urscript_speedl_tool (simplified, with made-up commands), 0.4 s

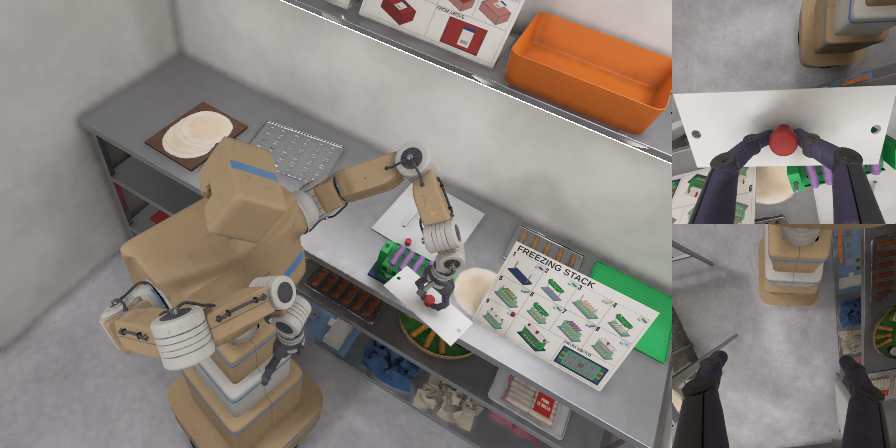R -8 1172 501, 0 100 0, 72 0 70, 126, tips 0 -74 146, 0 74 147. L 376 1217 714, 0 100 0, -70 0 72, 17, tips 0 17 145, 0 -17 146. Base. Camera 1414, 7 78 62, 100 -9 0

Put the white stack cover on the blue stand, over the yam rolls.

right: speedl(in_tool([0.002, 0.001, 0.000, 0.00, 0.00, 0.00]), a=5)
right: rq_move(0)
right: set_thumb([0.000, 0.000, 0.000])
right: set_index([0.000, 0.000, 0.000])
left: speedl(in_tool([-0.001, 0.002, 0.000, 0.01, 0.00, 0.00]), a=5)
left: rq_move(251)
left: set_thumb([0.000, 0.000, 0.000])
left: set_index([0.000, 0.000, 0.000])
set_base([0.058, -0.041, 0.182])
